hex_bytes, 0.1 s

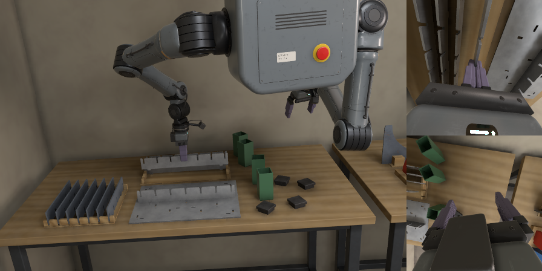R 355 490 1545, -12 90 42, 95 -2 32, 94. L -131 649 1525, 0 100 0, -1 0 -100, 5. Base. Camera 742, -3 34 94, 100 8 0

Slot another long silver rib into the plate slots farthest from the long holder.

8008008008008008000008069167BA800800800FFF800800800
